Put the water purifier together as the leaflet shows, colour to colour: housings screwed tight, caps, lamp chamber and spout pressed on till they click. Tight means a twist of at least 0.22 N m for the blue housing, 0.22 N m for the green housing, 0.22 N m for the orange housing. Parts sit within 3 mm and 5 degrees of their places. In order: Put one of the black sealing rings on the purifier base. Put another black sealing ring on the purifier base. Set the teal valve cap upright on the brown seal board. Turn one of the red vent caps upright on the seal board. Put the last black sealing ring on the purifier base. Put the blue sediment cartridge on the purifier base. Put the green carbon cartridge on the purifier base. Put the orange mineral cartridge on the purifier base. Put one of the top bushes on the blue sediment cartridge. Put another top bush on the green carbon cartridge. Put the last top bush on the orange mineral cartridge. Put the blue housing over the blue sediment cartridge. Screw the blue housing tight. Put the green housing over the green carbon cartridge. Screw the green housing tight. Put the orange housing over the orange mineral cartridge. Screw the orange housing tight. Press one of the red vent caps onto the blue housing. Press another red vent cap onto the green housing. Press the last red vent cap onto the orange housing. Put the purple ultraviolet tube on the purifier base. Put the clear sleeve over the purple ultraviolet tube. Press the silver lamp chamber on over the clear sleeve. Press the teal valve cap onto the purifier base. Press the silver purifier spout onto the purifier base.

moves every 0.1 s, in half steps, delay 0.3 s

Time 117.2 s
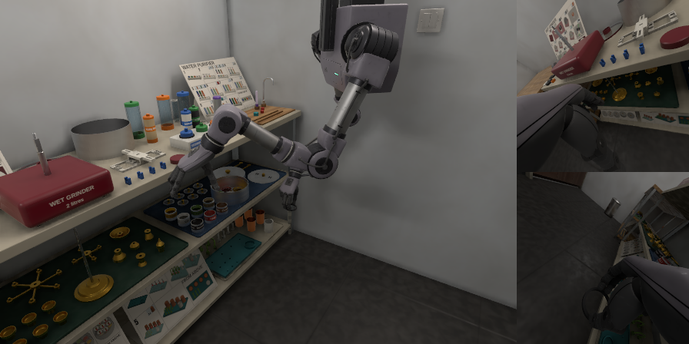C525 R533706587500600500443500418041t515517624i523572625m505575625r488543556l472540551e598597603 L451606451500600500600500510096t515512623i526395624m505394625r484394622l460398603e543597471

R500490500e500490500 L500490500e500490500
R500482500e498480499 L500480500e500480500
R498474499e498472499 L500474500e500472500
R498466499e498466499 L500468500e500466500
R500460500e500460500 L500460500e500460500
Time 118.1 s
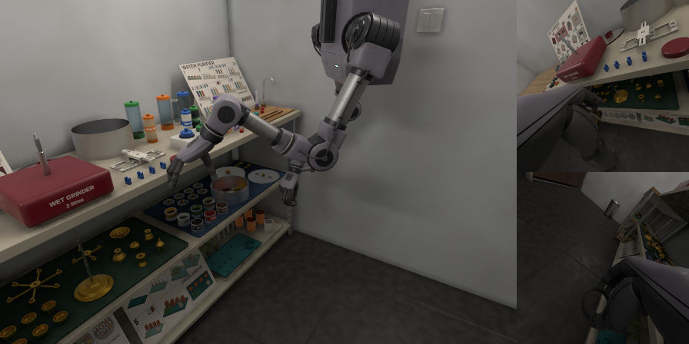C525 R533698587500600500443500418041t515517624i523572625m505575625r488543556l472540551e598589603 L451599451500600500600500510096t515512623i526395624m505394625r484394622l460398603e543589471

R500458500e500458500 L500458500e500458500
R500458500e500458500 L500458500e500458500
R500456500e500458500 L500456500e500456500
R500456500e500458500 L500456500e500456500
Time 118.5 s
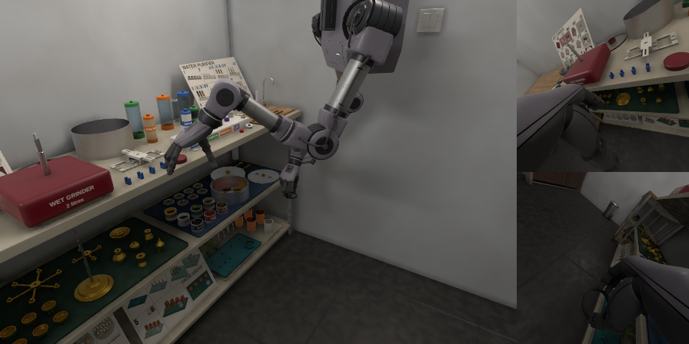C525 R533687587500600500443500418041t515517624i523572625m505575625r488543556l472540551e599580604 L451588451500600500600500510096t515512623i526395624m505394625r484394622l460398603e543580471

R500456500e500456500 L500454500e498456499
R500458500e500458500 L500458500e500458500
R500460500e498458499 L500460500e500458500
R500456500e500456500 L500458500e500456500
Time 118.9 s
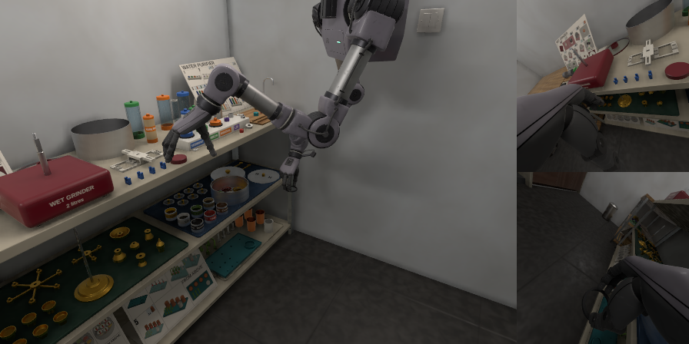C525 R533678587500600500443500418041t515517624i523572625m505575625r488543556l472540551e600571604 L451579451500600500600500510096t515512623i526395624m505394625r484394622l460398603e542571471

R500458500e500456500 L500458500e500456500
R500460500e500458500 L500458500e500458500
R500460500e498458499 L500460500e500458500
R500454500e502456501 L500456500e500456500
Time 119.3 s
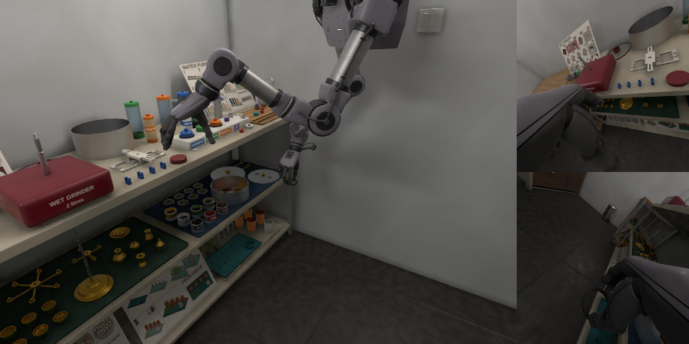C525 R533669587500600500443500418041t515517624i523572625m505575625r488543556l472540551e599562604 L452570451500600500600500510096t515512623i526395624m505394625r484394622l460398603e543562471

R500456500e500458500 L500458500e500458500
R500458500e500456500 L500456500e500456500
R500458500e500458500 L500456500e500456500
R501458498e500458500 L500458500e500458500
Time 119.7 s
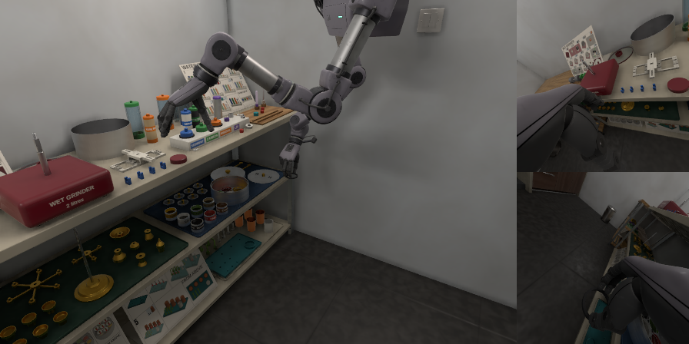C525 R533660587500600500443500418041t515517624i523572625m505575625r488543556l472540551e599553604 L451561451500600500600500510096t515512623i526395624m505394625r484394622l460398603e543553471

R503454499e502456501 L500454500e498456499
R500458500e500456500 L500458500e500456500
R500458500e500458500 L498458499e500456500
R500456500e500456500 L500456500e500456500
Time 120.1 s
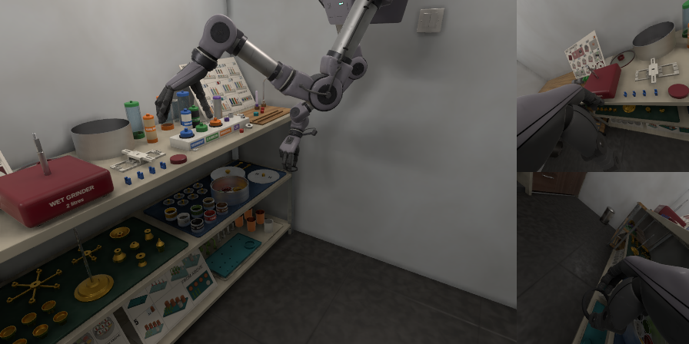C525 R533651587500600500443500418041t515517624i523572625m505575625r488543556l472540551e599544604 L451552451500600500600500510096t515512623i526395624m505394625r484394622l460398603e543544471

R500454500e500456500 L500454500e500456500
R500456500e500456500 L500456500e500456500
R499458502e500458500 L500458500e500458500
R500458500e500458500 L500458500e500458500
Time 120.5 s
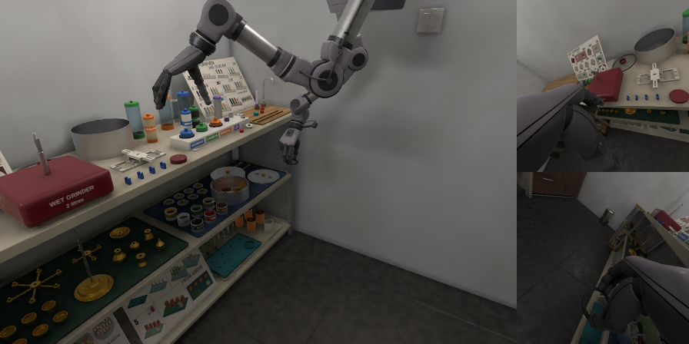C525 R533642587500600500443500418041t515517624i523572625m505575625r488543556l472540551e600535604 L451543451500600500600500510096t515512623i526395624m505394625r484394622l460398603e542535471

R500458500e498458499 L500460500e500458500
R500456500e498456499 L500458500e500456500
R500456500e500456500 L500456500e500456500
R500458500e500456500 L500456500e500456500
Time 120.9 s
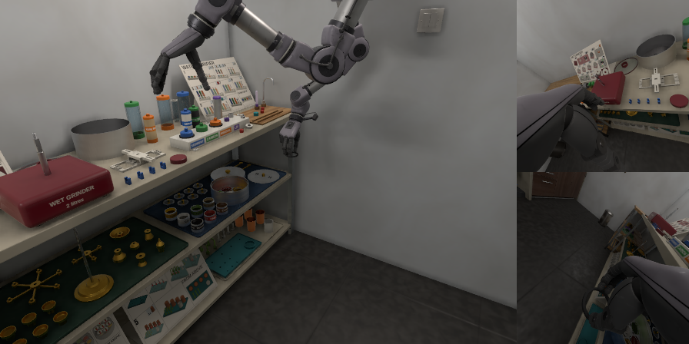C525 R533633587500600500443500418041t515517624i523572625m505575625r488543556l472540551e600526604 L451534451500600500600500510096t515512623i526395624m505394625r484394622l460398603e542526471

R500460500e498458499 L500458500e500456500
R500464500e494460498 L500464500e504460501
R500468500e492462499 L500470500e506460500
R500478500e494472500 L500478500e504472499
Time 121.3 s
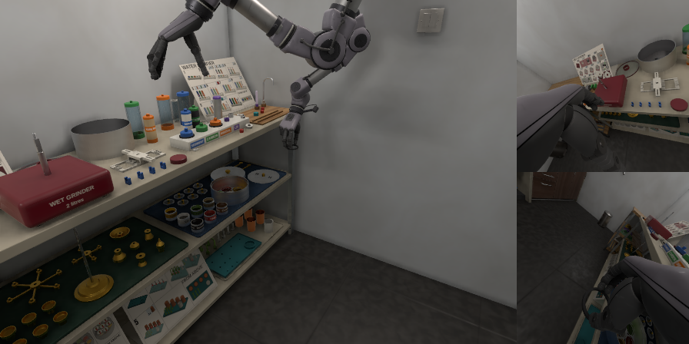C525 R533624587500600500443500418041t515517624i523572625m505575625r488543556l472540551e599517604 L451525451500600500600500510096t515512623i526395624m505394625r484394622l460398603e542516471

R498486499e498484499 L500486500e502484501
hold
hold
R500498500 L500498500
